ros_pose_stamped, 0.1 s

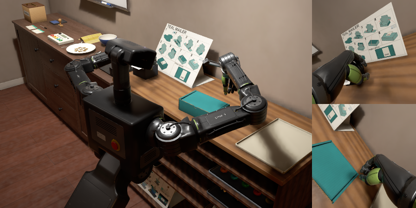R 573 -121 146, 0 -1 -100, 96 29 0, 3, tips 15 38 124, 21 56 125, 4 57 125, -12 57 121, -27 59 109. L 589 379 132, 38 -11 -92, -91 -20 -35, 22, tips 15 -29 124, 21 -65 126, 4 -65 126, -13 -66 122, -27 -68 109. Base. Camera -675 -811 878, 64 59 -50, 67 -74 -1
right_pose: {position: {x: 0.5727, y: -0.1209, z: 0.1456}, orientation: {x: 0.594, y: 0.804, z: -0.003, w: 0.001}}
right_gripper: {position: 0.0034}
right_thumb: {thumb_x: 0.0153, thumb_y: 0.0379, thumb_z: 0.1242}
right_index: {index_x: 0.0209, index_y: 0.0560, index_z: 0.1251}
right_middle: {middle_x: 0.0042, middle_y: 0.0565, middle_z: 0.1250}
right_ring: {ring_x: -0.0123, ring_y: 0.0569, ring_z: 0.1214}
right_little: {little_x: -0.0273, little_y: 0.0592, little_z: 0.1094}
left_pose: {position: {x: 0.5889, y: 0.3792, z: 0.1315}, orientation: {x: -0.754, y: 0.626, z: -0.183, w: 0.081}}
left_gripper: {position: 0.0217}
left_thumb: {thumb_x: 0.0151, thumb_y: -0.0286, thumb_z: 0.1243}
left_index: {index_x: 0.0209, index_y: -0.0653, index_z: 0.1258}
left_middle: {middle_x: 0.0041, middle_y: -0.0654, middle_z: 0.1255}
left_ring: {ring_x: -0.0127, ring_y: -0.0655, ring_z: 0.1219}
left_little: {little_x: -0.0271, little_y: -0.0676, little_z: 0.1092}
base: {forward: 0.0000, left: 0.0000, turn_left: 0.000}

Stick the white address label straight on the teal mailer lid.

right_pose: {position: {x: 0.5727, y: -0.1207, z: 0.1455}, orientation: {x: 0.594, y: 0.804, z: -0.003, w: 0.001}}
right_gripper: {position: 0.0039}
right_thumb: {thumb_x: 0.0154, thumb_y: 0.0375, thumb_z: 0.1244}
right_index: {index_x: 0.0209, index_y: 0.0562, index_z: 0.1251}
right_middle: {middle_x: 0.0042, middle_y: 0.0567, middle_z: 0.1251}
right_ring: {ring_x: -0.0123, ring_y: 0.0571, ring_z: 0.1214}
right_little: {little_x: -0.0274, little_y: 0.0593, little_z: 0.1094}
left_pose: {position: {x: 0.5831, y: 0.4290, z: 0.1347}, orientation: {x: -0.750, y: 0.621, z: -0.191, w: 0.126}}
left_gripper: {position: 0.0214}
left_thumb: {thumb_x: 0.0150, thumb_y: -0.0290, thumb_z: 0.1242}
left_middle: {middle_x: 0.0041, middle_y: -0.0652, middle_z: 0.1249}
left_ring: {ring_x: -0.0127, ring_y: -0.0656, ring_z: 0.1218}
left_little: {little_x: -0.0272, little_y: -0.0673, little_z: 0.1093}
